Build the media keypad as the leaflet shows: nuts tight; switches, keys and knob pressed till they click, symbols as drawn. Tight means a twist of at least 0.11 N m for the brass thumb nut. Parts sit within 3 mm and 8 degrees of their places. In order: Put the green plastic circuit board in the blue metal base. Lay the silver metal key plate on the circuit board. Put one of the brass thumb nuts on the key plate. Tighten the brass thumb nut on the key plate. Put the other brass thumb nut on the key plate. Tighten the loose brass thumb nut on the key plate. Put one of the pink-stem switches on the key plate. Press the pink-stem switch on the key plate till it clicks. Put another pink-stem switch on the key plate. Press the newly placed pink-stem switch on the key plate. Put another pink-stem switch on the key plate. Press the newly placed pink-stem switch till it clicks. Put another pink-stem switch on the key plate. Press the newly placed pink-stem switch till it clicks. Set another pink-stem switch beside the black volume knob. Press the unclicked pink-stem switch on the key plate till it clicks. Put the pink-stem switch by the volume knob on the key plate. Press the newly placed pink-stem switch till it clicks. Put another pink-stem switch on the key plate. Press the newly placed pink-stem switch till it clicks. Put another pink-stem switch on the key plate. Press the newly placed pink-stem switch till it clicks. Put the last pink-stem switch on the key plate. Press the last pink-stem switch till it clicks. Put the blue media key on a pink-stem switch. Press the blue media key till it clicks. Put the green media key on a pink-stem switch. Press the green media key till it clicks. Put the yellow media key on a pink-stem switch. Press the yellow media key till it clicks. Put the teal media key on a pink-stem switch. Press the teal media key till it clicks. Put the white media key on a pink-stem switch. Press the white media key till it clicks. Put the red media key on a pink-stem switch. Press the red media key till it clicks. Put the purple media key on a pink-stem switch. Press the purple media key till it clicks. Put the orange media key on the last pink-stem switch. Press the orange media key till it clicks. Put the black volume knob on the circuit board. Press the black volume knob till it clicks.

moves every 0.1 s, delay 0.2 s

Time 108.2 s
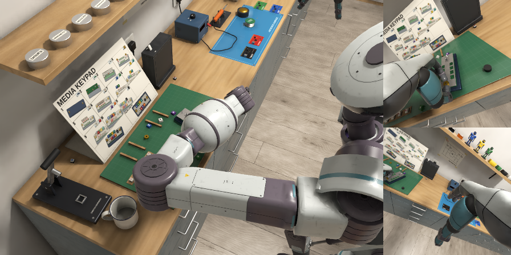C551 R625674537500600500414500552119t521486652i530630654m506630655e748655483 L521764467500600500592500461004t524459634i527425636m509446593e482694362

L499500500500527499500t501495498i501505498
L499500501500536499500t501495498m500500496e493486465
L499500501501540499500m500500496e494484463
L499499501501541499500m500500496
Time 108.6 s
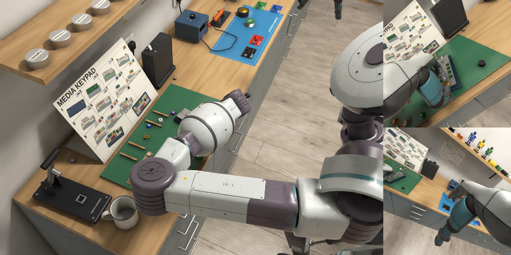C551 R625674537500600500414500552119t521486652i530630654m506630655e748655483 L521765467500600499580500440003t525459632i527426634m509446590e480691356

L499500501501541498500t500495498i501504498m500500496e497482471
L499500501501540498500m500500496
L500500501501535498500e499476489
L500500501501531498500m500500496e501470501
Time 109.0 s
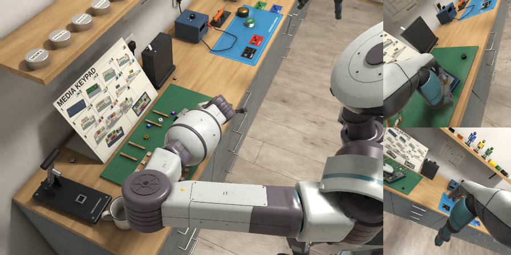C551 R625674537500600500414500552119t521486652i530630654m506630655e748655483 L521765468499600499532499405002t525459632i527426635m509446585e478683343

L500500501501529499500e502468507
L500499501500526499500
L500500501500524499500m500498498e500499504
L500500502500525499500e498528498
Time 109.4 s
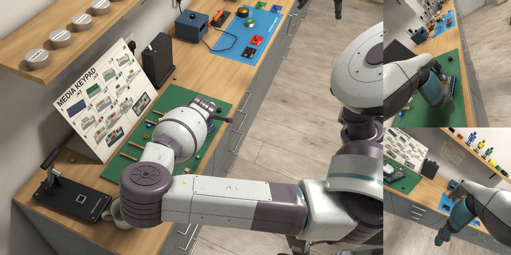C551 R625674537500600500414500552119t521486652i530630654m506630655e748654483 L521765468499600500484500401002t525458632i527426635m509446580e478671342

L501500502500528498500e498554496
L501500501500530498500e501559502
L501501501499533499500
L502500501499537500500
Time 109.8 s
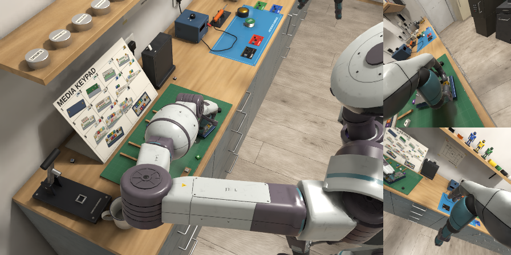C551 R625674537500600500414500552119t521486652i530630654m506630655e748655483 L521764469499600500448500415003t525459632i527426635m509444578e478680342

L503500501499540500500
L502501501499541499500e507512537
L502501501499541499500
L503500500499541500500
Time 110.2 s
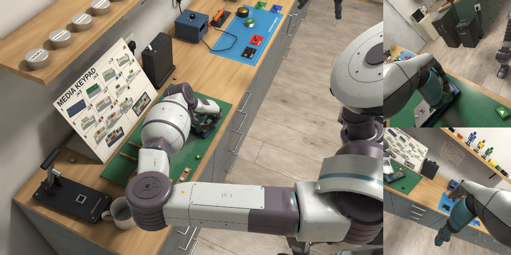C551 R625674537500600500414500552119t521486652i530630654m506630655e748655483 L521765469499600501412500453003t525458632i527426635m509444578e479695350

L503500500498541501500e511497543
L503500500498541501500
L503500499498541501500e513487542
L503500499499541501500e513483539
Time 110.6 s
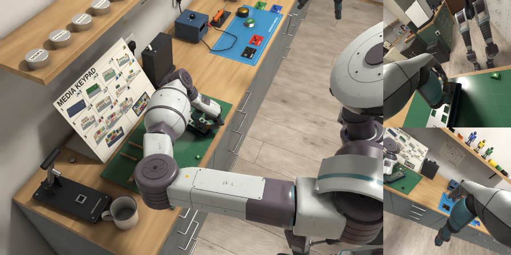C551 R624674537500600500414500552119t521486652i530630654m506630655e748655483 L522765469501600502401500512003t525458632i527426635m509444578e483697367

L502499499499538501500
L502500499499530501500e510492526
L502500499499520501500
L501500499499510501500
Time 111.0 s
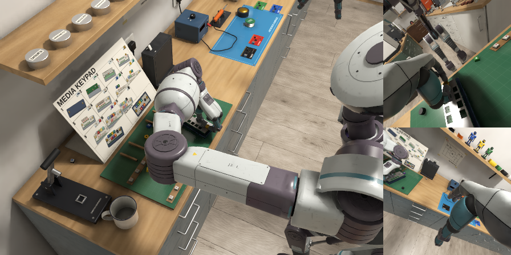C551 R625674537500600500414500552119t521486652i530630654m506630655e748654483 L522765469501600501424500565003t525459632i527426635m509444578e488693382

hold
L501500499499500501500
hold
Lt500497499i500502499
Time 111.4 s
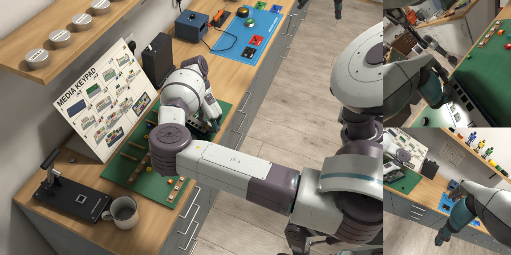C551 R625674537500600500414500552119t521486652i530630654m506630655e748654483 L522765469501600501438500578003t525459632i527427634m509444578e490691386

Lt500499500i500501500
Lt500501500i500499500
hold
Lt500501500i500498500
hold
L500500500500496500500i500499500
L500500501500485500500
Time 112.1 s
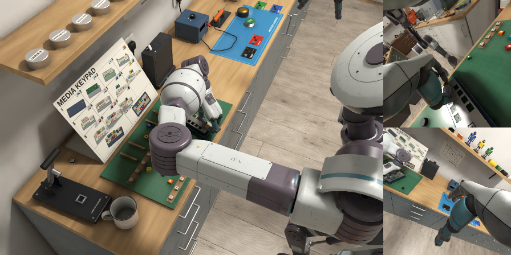C551 R625674537500600500414500552119t521486652i530630654m506630655e748654483 L522765468500600500437500578006t525461633i527425635m509444578e490691387

L499501501500472500500t500500499e492505481
L499501500500459500500
L498500500501450500500e483506455
L497500499501446500500
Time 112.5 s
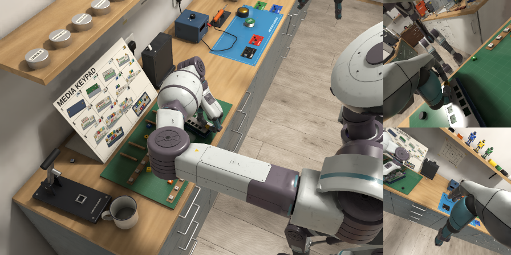C551 R625674537500600500414500552119t521486652i530630654m506630655e748655483 L523765469500600500422500562007t525461633i527424635m509444578e488692383

L497499499501445499500t500498500e484500445
L498499500502446499500t500499500i500499500m500500502
L498499500502448499500e489489448
L499499499502454499500
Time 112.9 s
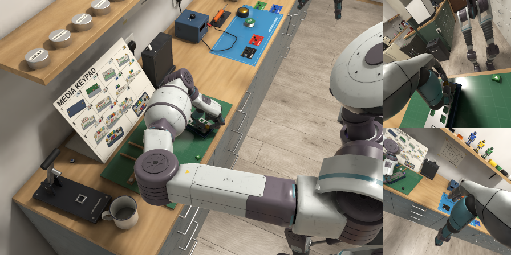C551 R624674537500600500414500551119t521486652i530630654m506630655e748655483 L522765469499600498400499490007t525462632i527424635m509444578e482694363

L499498499502460500500
L499499499502465500500m500501503e496474475
L499500499502469500500t500500501m500502505
L500500499502472500500m500501505
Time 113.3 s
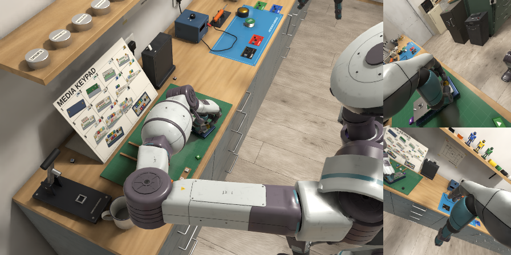C551 R625674537500600500414500552119t521486652i530630654m506630655e748655483 L521765469499600498430498429007t525461632i527424635m509444580e478687346

L500499499501473500500e500484492
L500499498501473500500t500499500
L500500498501473500500
L501500499501472501500i499499500m500500503
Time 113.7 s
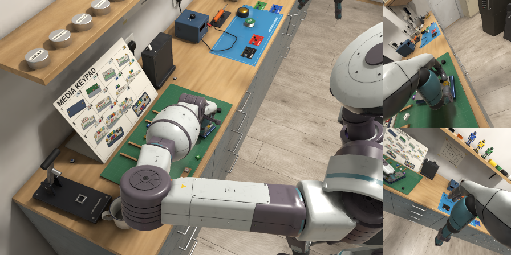C551 R625674537500600500414500552119t521486652i530630654m506630655e748655483 L521765469500600499467499406007t525461633i527424635m509445585e478677342

L500500500500472501500
L500500499500469501500
L500500499500463501500m500500503e501523511
L501500499501457501500
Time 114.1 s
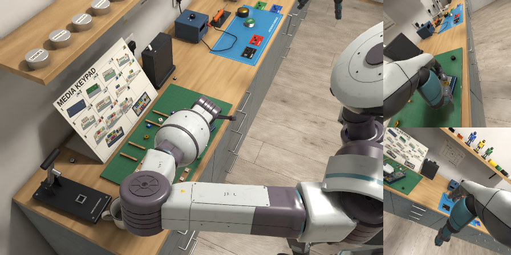C551 R625674537500600500414500551119t521486652i530630654m506630655e748655483 L521765468501600499507499400006t525461633i526423635m509445588e478681340

L501499500500452502500e505520536
L501499499499450502500t499500500m500500502e508516547
L502499500499457502500
L502501500499469502500
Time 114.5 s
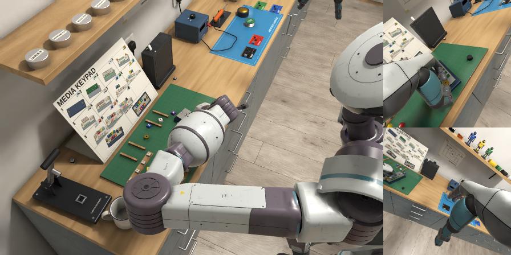C551 R625674536500600500414500552119t521486652i530630654m506630655e748655483 L520765467502600500564499423006t525461633i526422635m509445591e479691347

L500500500499483502500e505504522
L500500499
hold
L500500500499500501500
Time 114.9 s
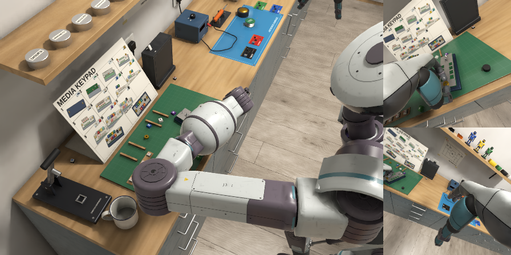C551 R625674537500600500414500552119t521486652i530630654m506630655e748654483 L521765467501600501592499461006t524461633i526422635m509445592e481696360

Lt500499500i500501500m499500501
L500501500t500495500i500504500
Lt500499500m500500501
Lt500501500i500504500
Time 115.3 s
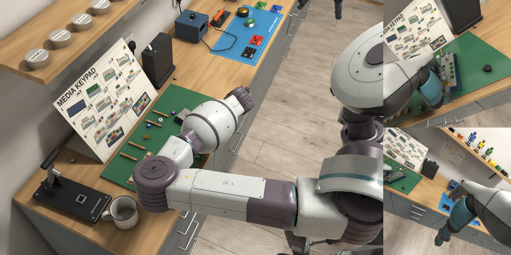C551 R625674537500600500414500552119t521486652i530630654m506630655e748655483 L521764467500600500592500462006t524461633i526423635m509445592e482695362

L500500500500502500500t501499499i500501499
L500500500500509500500t501496498i501502498m500500497
L500500500500517500500t501494498i501504498m500501496
L499500501500527500500e493489473
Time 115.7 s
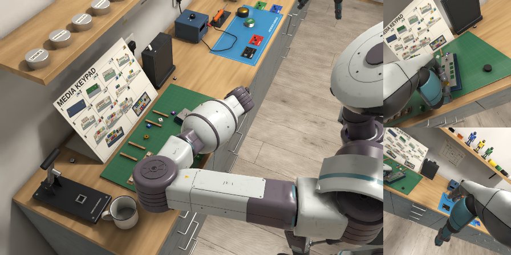C551 R625674537500600500414500552119t521486652i530630654m506630655e748655483 L521765467500600500592500461005t524460633i527425635m509446593e482695361

L499500501500536499500m500500496
L499500501501540499500m500500496e494484463
L499500502501541499500m500500496
L499500502501541499500m500500496e497481473
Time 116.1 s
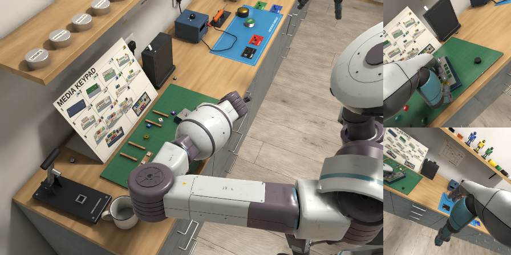C551 R625674537500600500414500551119t521486652i530630654m506630655e748655483 L521765467499600499571500429003t524459633i527425635m509446589e479691351

L500500501501540498500
L499500501501536498500t500495498i500505498m500500496
L500500502501532498500e500470499
L500500501500529498500t500495499i501505498m500499497
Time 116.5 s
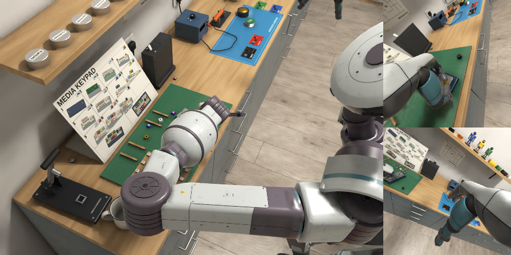C551 R625674537500600500414500552119t521486652i530630654m506630655e748655483 L521765468499600499518499402002t525458632i527425635m509446584e478683341

L499499502500527499500e502477510
L499499502500525499500
L500500501500525499500m500499498e500506506
L500500501500527499500
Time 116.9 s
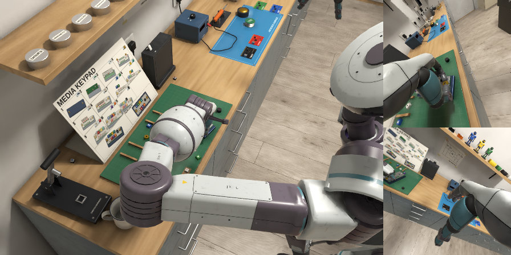C551 R625674537500600500414500552119t521486652i530630654m506630655e748655483 L521765468499600500473499404002t524458633i527426635m509445580e478671342

L501500502500529499500e500529509
L501500502499530499500
L502500502499535499500
L502501501499539499500e505527530
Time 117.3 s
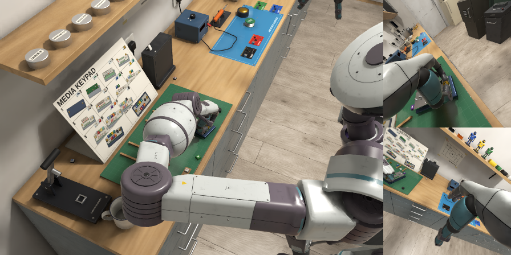C551 R625674537500600500414500552119t521486652i530630654m506630655e748655483 L521765469499600501438500421003t525458633i527426635m509444578e478678345

L502500501499541499500
L503500501499541500500e508510540
L503500501499541500500
L503500500498541500500e512501545
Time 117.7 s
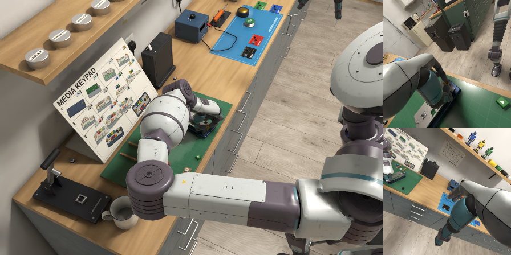C551 R624674537500600500414500552119t521486652i530630654m506630655e748654483 L521765469500600501406500465003t525458633i527426635m509444578e480689355

L503500500498541500500
L503500500499541501500e514495543
L503500499499541501500
L503499499499538501500e513492534
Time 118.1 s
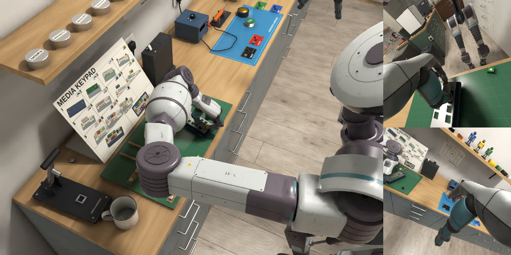C551 R624674537500600500414500552119t521486652i530630654m506630655e748654483 L522765469501600501403500525003t524458633i527426635m509444578e484691372

L503500499498531501500
L502500499498522501500
L502500499499511501500
hold
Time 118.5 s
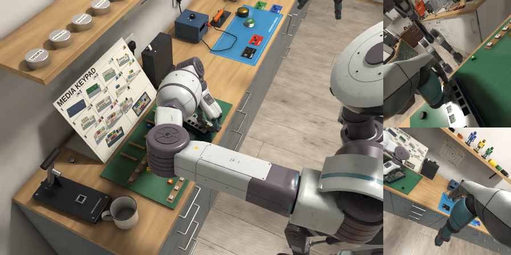C551 R625674537500600500414500552119t521486652i530630654m506630655e748654483 L522765469501600501430500571003t525459633i527426635m509444578e489689385

hold
hold
Lt500497499i501503499
Lt500499500i500501500
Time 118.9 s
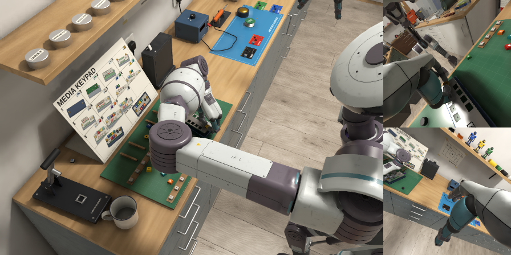C551 R624674537500600500414500552119t521486652i530630654m506630655e748654483 L522765469501600500437500578003t525459633i527426635m509444578e490689387

Lt500501500i500499500
hold
Lt500501500i500499500
Li500498500
Lt500501500
hold
L500500500500497500500t500500499
L500500501500487500500e496500492
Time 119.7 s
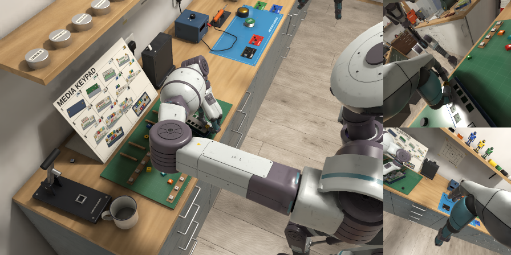C551 R625674537500600500414500552119t521486652i530630654m506630655e748655483 L523765468500600500437500578007t525462634i527424635m509444578e490689387

L499500501500474500500
L498500500500460500500e487505469
L498500500501450500500
L497499500501446500500t500499500e483503450
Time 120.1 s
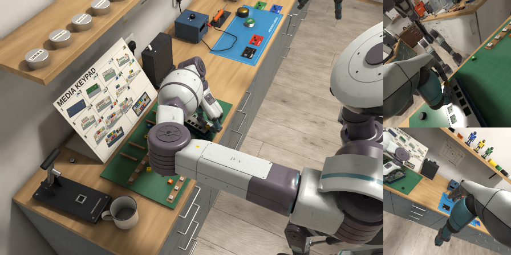C551 R625674537500600500414500552119t521486652i530630654m506630655e748655483 L523765469500600500423500564008t525462633i527424635m509444578e488689384

L498500499501446499500
L498499500502445499500e485493443
L498500500502447499500m500501502
L498498499502454499500e492481458
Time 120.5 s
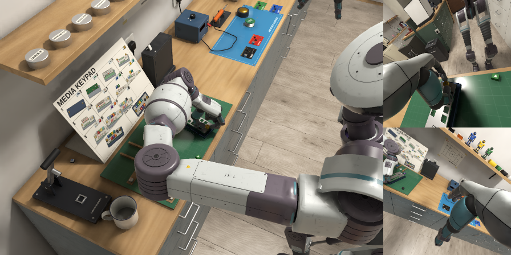C551 R624674537500600500414500551119t521486652i530630654m506630655e748654483 L522765469499600499400498493007t525462633i527424635m509444578e482690365

L499499499502460499500i499499500
L499499499502464500500m500500502e498469479
L500500499502470500500m500501507
L499499499502475500500e501466493
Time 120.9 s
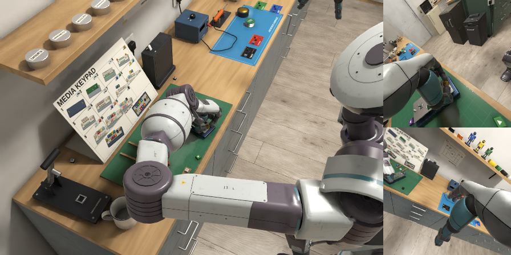C551 R625674537500600500414500552119t521486652i530630654m506630655e748655483 L521765469500600498428498430007t524461633i527424635m509445580e478682348

L500500499501476500500e502469498
L500499499501477500500e501487496
L501500499501476500500m500500502e498515489
L500501499500473501500m500500503e496538484
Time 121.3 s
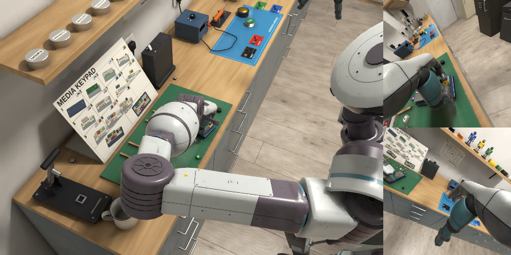C551 R625674537500600500414500551119t521486652i530630654m506630655e748655483 L521765469500600499462499407006t524461633i526423635m509446587e479668345

L499499499501472501500m500500503e498548485
L498499499501471501500
L500500499500466501500m500499502
L501500499500460501500
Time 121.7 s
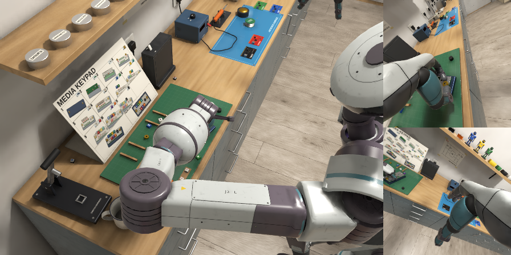C551 R625674537500600500414500552119t521486652i530630654m506630655e748655483 L521765468501600499500499400006t525461633i526423635m509446589e478680339

L501500499500455502500e504524528
L501500499500450502500m500500501e506519542
L501500499499452502500m500500501
L501500500499462502500m500500501e508505544
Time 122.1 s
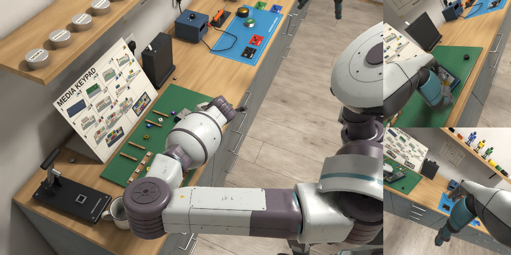C551 R625674537500600500414500552119t521486652i530630654m506630655e748654483 L521765467502600500555499416007t525461633i526423635m509445591e479692344

L502500500498475502500m500500501
L501499500498488502500
hold
hold
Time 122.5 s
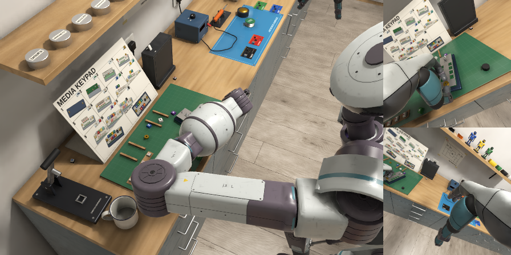C551 R625674537500600500414500552119t521486652i530630654m506630655e748655483 L521765467501600501591500459007t524461633i526423635m509446592e481696360

hold
Lt499497500i500502500
Lt500495500i501504500
L500500500500501500500
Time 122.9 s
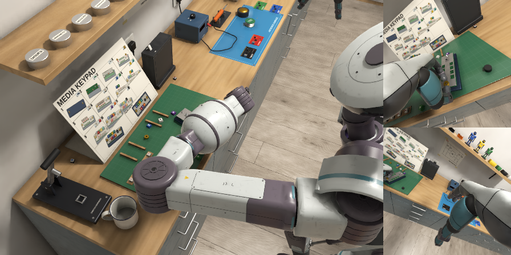C551 R625674537500600500414500552119t521486652i530630654m506630655e748655483 L521765467500600500592500462007t525461633i526423635m509446592e482696362

L500500500500502500500t500501500i500499500
L499501500500508500500t500499499i500501499e498493493
L499501500500517500500t500497498i500504498m500500496
L499500500500528499500t501495498i501505498
